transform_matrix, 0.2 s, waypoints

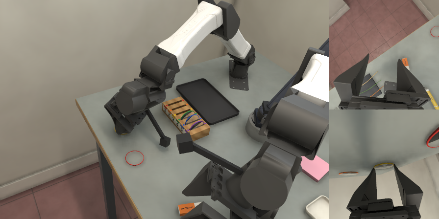R 413 82 14, 66 -19 -72, 27 96 -1, 49. L 217 389 157, 50 18 -85, -9 -96 -25, 75. Camera 241 663 621, 7 -74 -66, -99 -15 6
right matrix: -0.698 0.271 0.663 0.413 0.190 0.962 -0.194 0.082 -0.691 -0.010 -0.723 0.014; gripper: 0.049
left matrix: 0.860 -0.088 0.502 0.217 -0.201 -0.963 0.177 0.389 0.468 -0.253 -0.847 0.157; gripper: 0.075

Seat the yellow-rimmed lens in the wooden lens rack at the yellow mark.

right matrix: -0.708 0.270 0.652 0.412 0.182 0.963 -0.201 0.080 -0.682 -0.023 -0.731 0.024; gripper: 0.046
left matrix: 0.860 -0.088 0.502 0.217 -0.201 -0.964 0.177 0.389 0.468 -0.253 -0.847 0.157
